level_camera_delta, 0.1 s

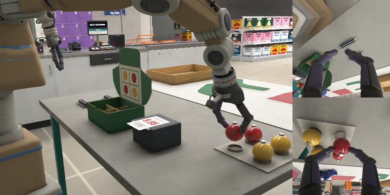R 247 280 740, 28 93 23, -63 0 78, 39, tips 0 -28 146, 0 28 146. L -402 157 1249, 17 98 1, -4 0 100, 18, tips 0 17 146, 0 -17 147. Base. Camera 358, -1 24 97, 100 3 0

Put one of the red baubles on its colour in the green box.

R477471507496495502485t500506499i500491498 L500500500500500500499t500500500i500500500 B500500500
